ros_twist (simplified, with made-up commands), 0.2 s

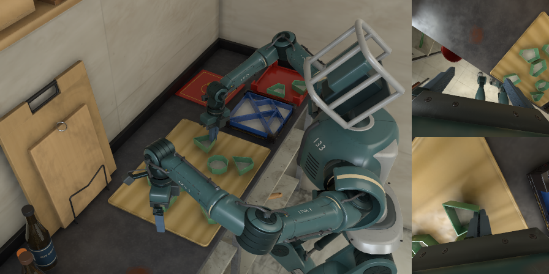R 451 -317 37, 6 7 -100, -67 -74 -9, 2. L 523 246 271, 0 0 -100, 0 -100 0, 110. Base. Camera 311 1091 1301, 9 -74 -66, -99 -12 0

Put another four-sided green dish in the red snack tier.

right_twist: {linear: {x: -0.029, y: -0.055, z: 0.135}, angular: {x: -0.01, y: 0.00, z: -0.17}}
right_gripper: {position: 0.000}
left_twist: {linear: {x: 0.000, y: 0.000, z: 0.000}, angular: {x: 0.00, y: 0.00, z: 0.00}}
left_gripper: {position: 0.110}
cmd_vel: {linear: {x: 0.000, y: 0.000}, angular: {z: 0.00}}
